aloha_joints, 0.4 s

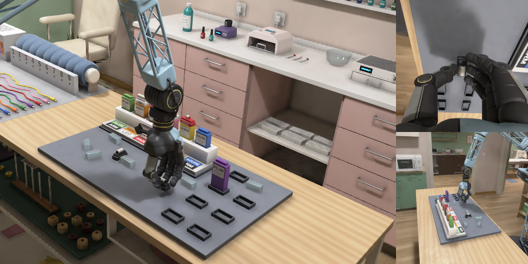R joints 9 50 11 110 -24 20 -5, 674 3 912, 3 1 -100, 90 44 3, 15, tips 0 -19 175, 30 16 177, 0 18 179, -30 17 178. Torso joints 679. Camera 172 -1129 1692, 43 79 -44, 89 -44 8
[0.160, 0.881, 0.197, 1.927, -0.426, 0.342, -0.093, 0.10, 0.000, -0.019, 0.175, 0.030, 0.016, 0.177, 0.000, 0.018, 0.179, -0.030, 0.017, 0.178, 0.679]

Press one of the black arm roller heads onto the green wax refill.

[0.147, 0.826, 0.221, 1.937, -0.404, 0.390, -0.083, 0.00, 0.000, -0.016, 0.174, 0.030, 0.016, 0.178, 0.000, 0.014, 0.177, -0.030, 0.016, 0.177, 0.679]
